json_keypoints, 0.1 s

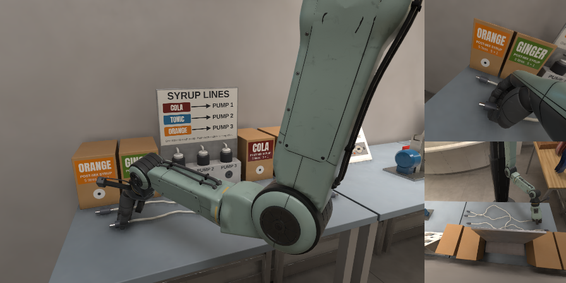R 633 93 21, 20 26 -94, 87 -49 5, 14, tips 19 40 148, 31 73 150, 8 74 149, -13 49 73. Base. Camera -28 319 438, 72 -64 -26, -67 -74 -1
{"arm": {"points": [609.4, 61.8, 134.2, 618.6, 101.4, 20.0, 648.1, 85.0, 21.7], "thumb": [19.2, 40.3, 148.1], "index": [31.3, 72.8, 150.1], "middle": [8.1, 73.6, 148.7], "ring": [-13.5, 48.6, 73.2]}, "base": [0.0, 0.0, 0.000]}

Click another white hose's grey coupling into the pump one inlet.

{"arm": {"points": [608.1, 62.5, 136.4, 622.3, 98.5, 22.3, 639.7, 88.6, 23.1], "thumb": [21.5, 58.5, 142.4], "index": [29.1, 61.0, 146.2], "middle": [7.6, 64.9, 146.1], "ring": [-13.5, 49.6, 71.0]}, "base": [0.1, 0.0, 0.000]}
